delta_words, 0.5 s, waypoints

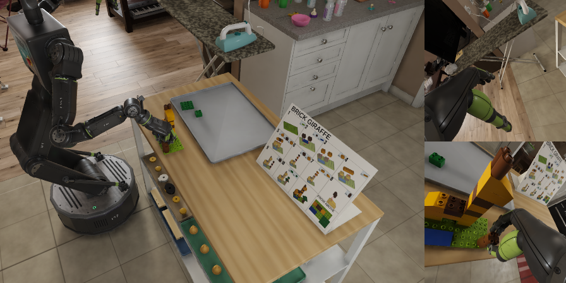R -209 1002 1065, 2 100 -1, 100 -2 4, 24, tips 14 27 124, 23 66 125, 6 66 125, -10 42 56, -22 42 51. L -580 735 1827, 0 100 0, -76 0 -65, 96, tips 15 12 123, 21 -106 124, 4 -106 125, -13 -107 122, -28 -104 102. Base. Camera 1070, 0 69 73, 100 0 0

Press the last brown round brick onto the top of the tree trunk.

R left 1 down 12 near 1 tipaway 0 close 15t502524492i498487496m500488496r500500500l500500500 L left 1 tipaway 0 B500500500
